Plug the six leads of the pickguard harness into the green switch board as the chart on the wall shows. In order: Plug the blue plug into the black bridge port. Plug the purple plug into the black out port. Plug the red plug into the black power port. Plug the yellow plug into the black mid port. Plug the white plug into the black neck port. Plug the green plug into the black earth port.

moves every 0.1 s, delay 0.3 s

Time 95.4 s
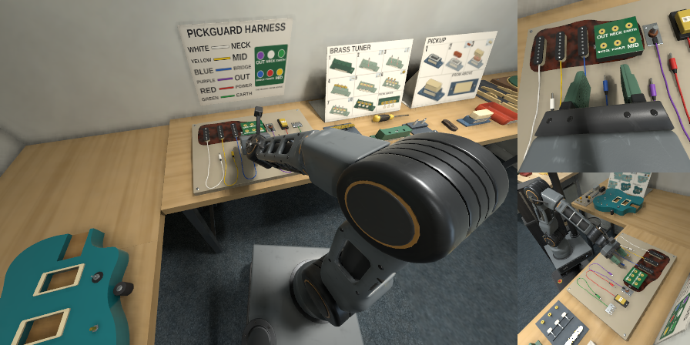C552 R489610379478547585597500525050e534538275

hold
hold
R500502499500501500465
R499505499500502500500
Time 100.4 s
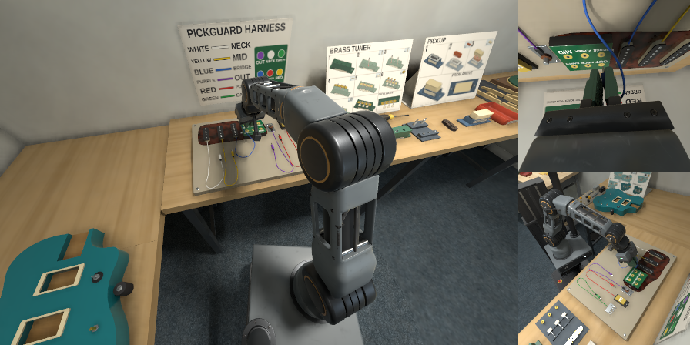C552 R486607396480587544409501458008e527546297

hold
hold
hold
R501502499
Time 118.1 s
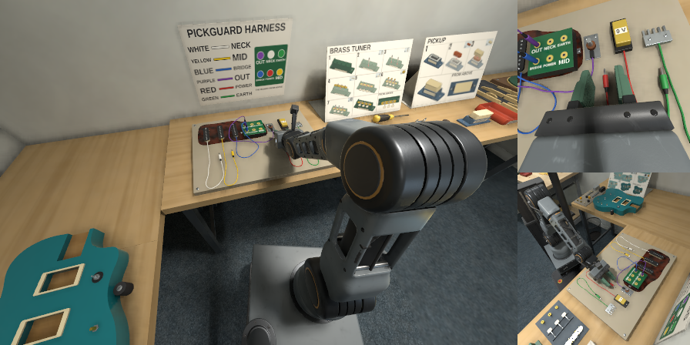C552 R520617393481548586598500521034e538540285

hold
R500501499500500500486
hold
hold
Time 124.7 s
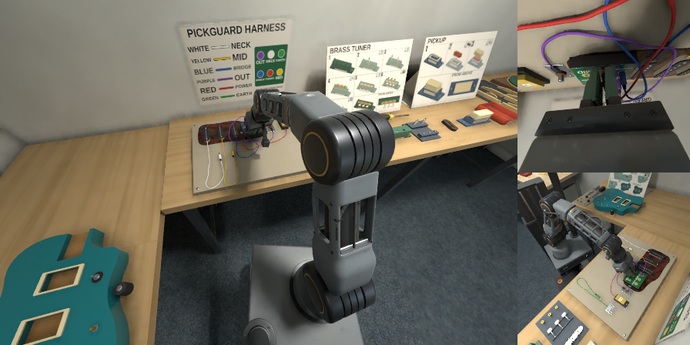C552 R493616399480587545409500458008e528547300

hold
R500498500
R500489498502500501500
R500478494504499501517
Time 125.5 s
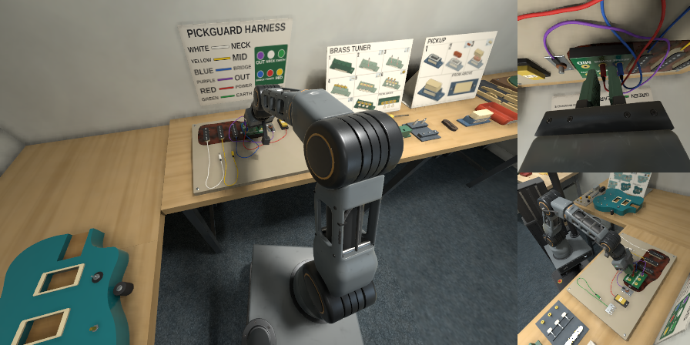C552 R493610397479586547410501457018e529546297

R491493485514471470500
R492495486514471469500
R493497488513472468500
R492498489512472468500
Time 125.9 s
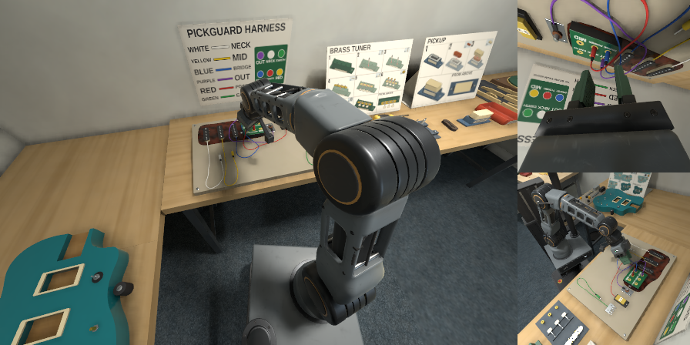C552 R489601388488582557431534436033e530541286

R492500489512471468500
R492500489512471468500
R492501489512472467500
R491501490512472468500
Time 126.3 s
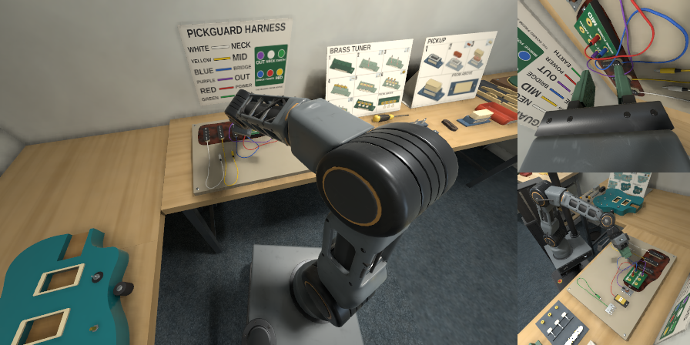C552 R486599383498572569485568428033e530539281

R491502490511472468500
R491504490511472467500
R490505490511471467500
R490506489511471468500
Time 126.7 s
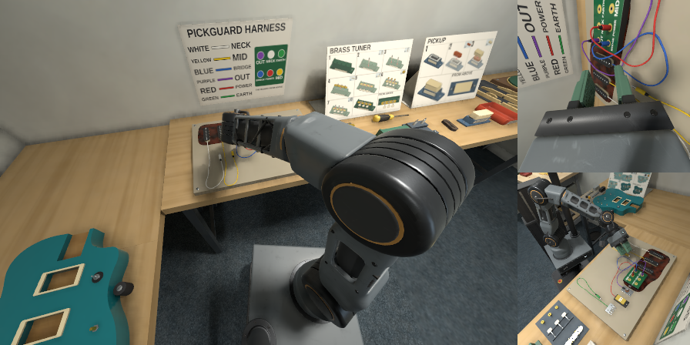C552 R482600379498559580547571448033e530538276

R489508489511472468500
R488510489510472468500
R488513490508475472500
R490516491506480477500
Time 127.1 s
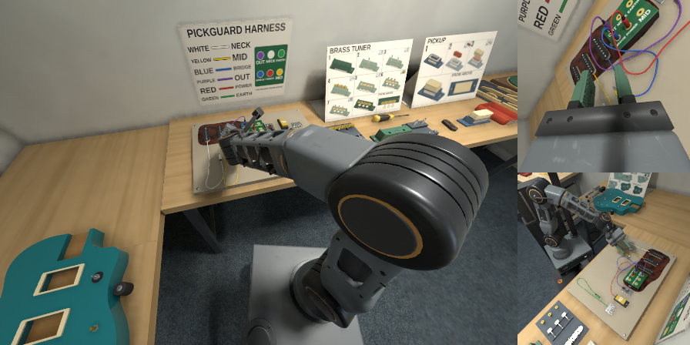C552 R478602374489548587590542488033e531538274

R491519493502487485500
R494519496499494492500
R497514499
R499508500499500499500
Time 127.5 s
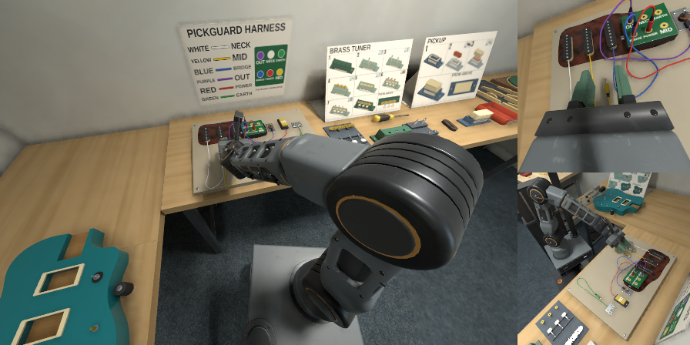C552 R473608370478545587597504522033e531538274

R499504500
R500501501499500500500
R500500501
hold
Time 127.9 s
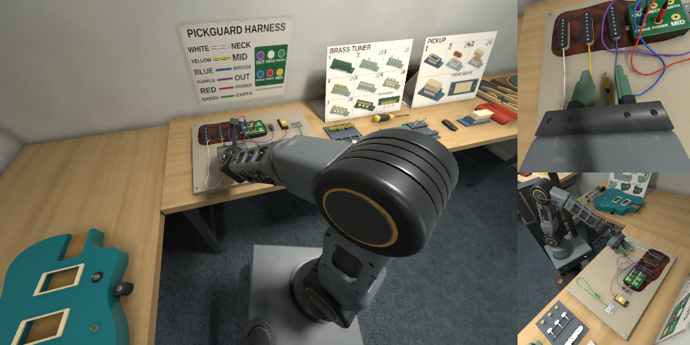C552 R472613369478547585597500525033e528539277

hold
R500503500500499500481
R501506500
R501508500500498500500
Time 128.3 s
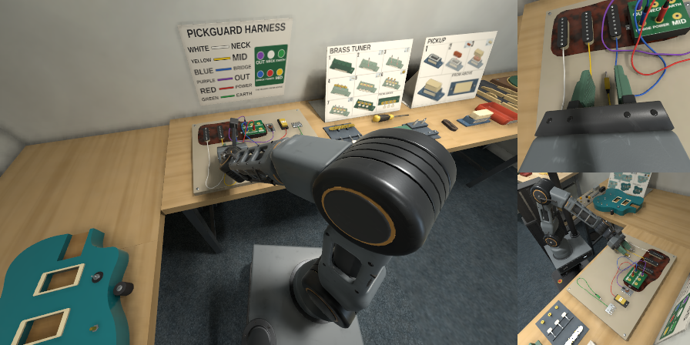C552 R471614369478548585597500525033e528539277

R501508500
R501508500
R501508500
R500506500
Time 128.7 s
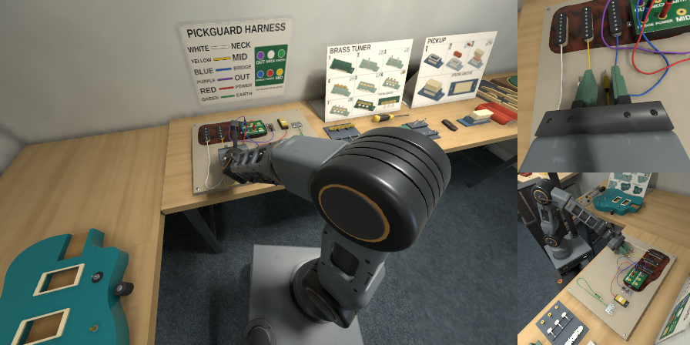C552 R472616369476548585596500527021e527539278

R500505500
hold
hold
hold
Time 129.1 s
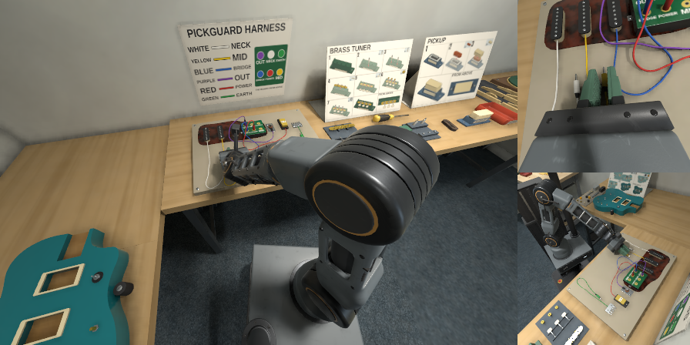C552 R472619369476547585596500527015e526540279

R500502500499500500485
hold
hold
hold
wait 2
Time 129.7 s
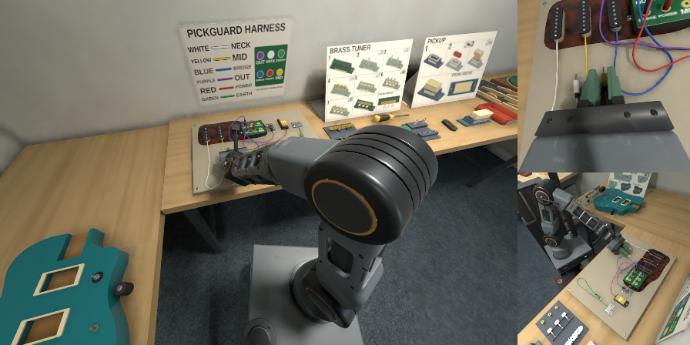C552 R472619370476547585596500527014e526540279

hold
hold
R500495501501500501500
R502488502502501502500
R507478507503504506500
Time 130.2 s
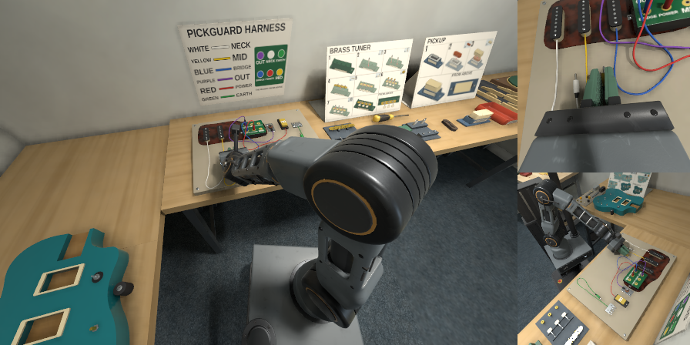C552 R472619369476548585596500527008e526540279

R511472512502510511500
R514474516499519519500
R517479517495527527500
R517486516492530531500
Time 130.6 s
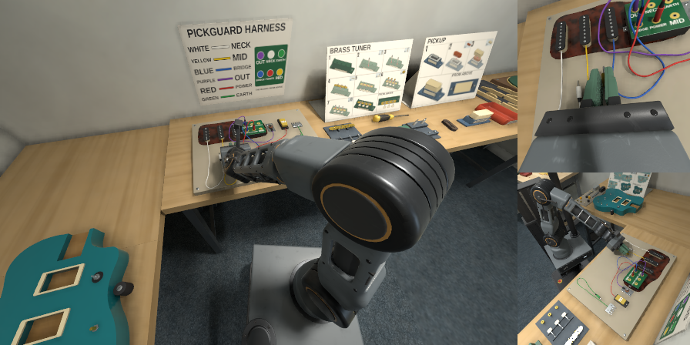C552 R474613371477544587597506523008e528539278

R516490514490530532500
R514493513490530532500
R514494512490531532500
R513496511490530532500
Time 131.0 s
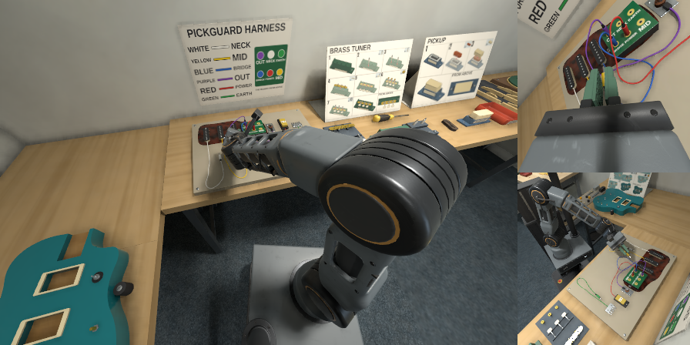C552 R481605378493546589588544484008e529539277

R513497511490530532500
R512498511489530532500
R511498511489530532500
R511499511489529532500
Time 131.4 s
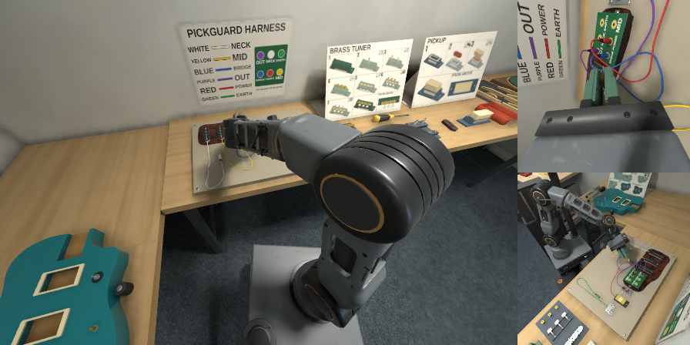C552 R486603383506559581544571445008e529539279

R511500511489529533500
R510501511489529533500
R510502512488529533500
R510502513487528533500
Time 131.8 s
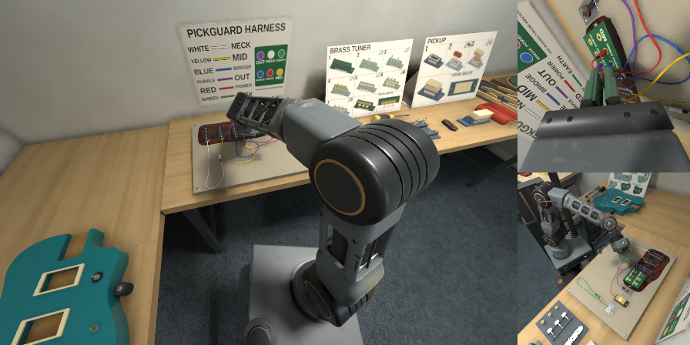C552 R491602388506574567481566428008e528540284

R510503514487527532500
R510505515489524528500
R510508515491520523500
R509511513494513514500
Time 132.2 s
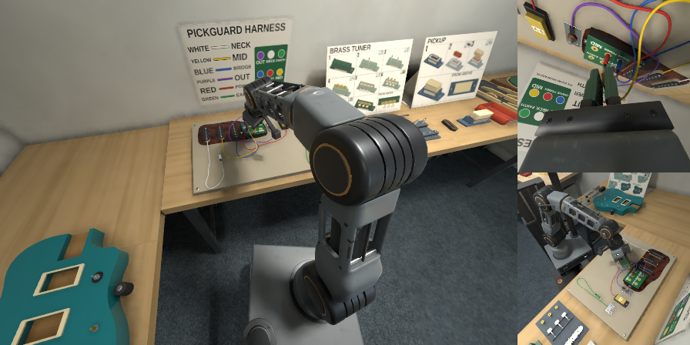C552 R496603393492585552427530439008e529542290

R507514511496506505500
R504512507498502500500
R502508503
R501503501500500500500
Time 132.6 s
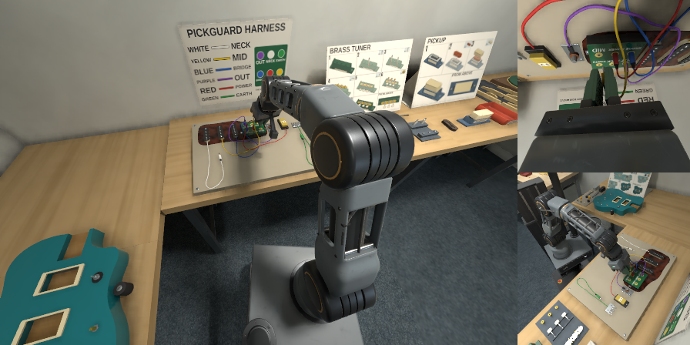C552 R500607399480587545409501458008e531545296

hold
R500501500499500500500
hold
hold
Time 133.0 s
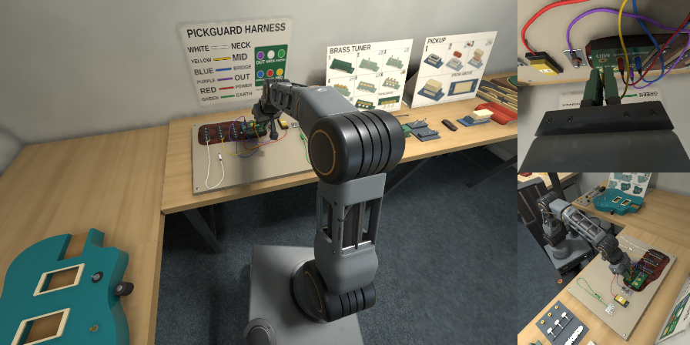C552 R500610401480588544409500459008e531546299

R500503500
R500505500
R500507500
R500507499
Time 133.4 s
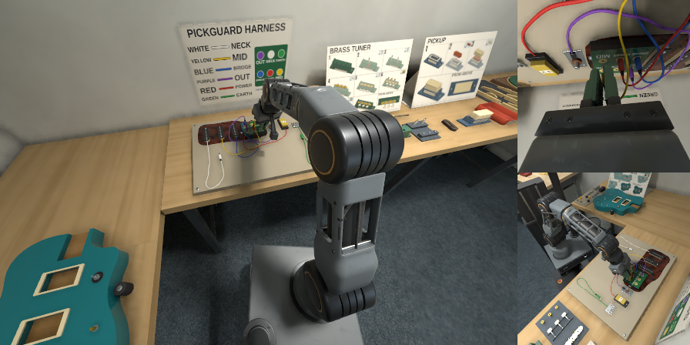C552 R500610401480588543409500459008e531546299

R500507499
R500505500
R500505500
R500505500
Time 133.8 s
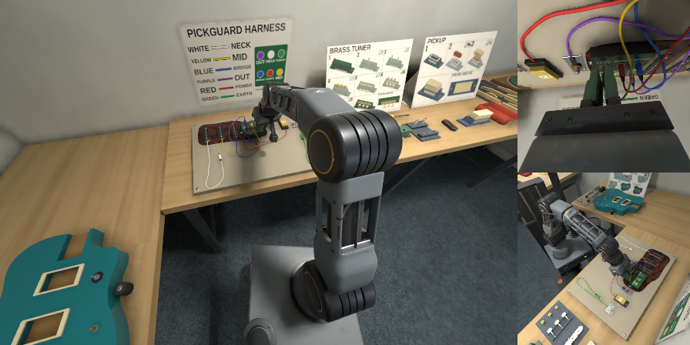C552 R500613401480588543409500459008e531547300

R500505500
hold
hold
R500506500
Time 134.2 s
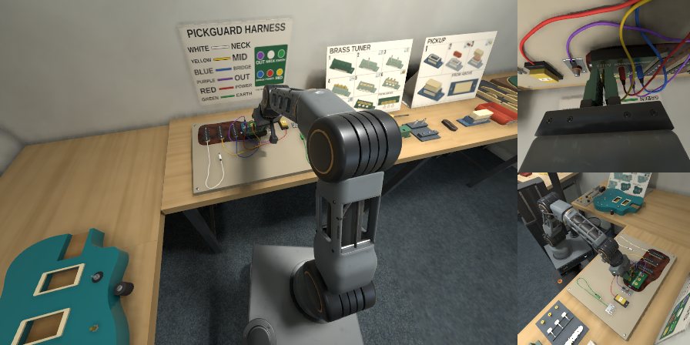C552 R500614401480588544409500459008e531547300

R500510500
R500513500
R500515500
R500514500
R500513500
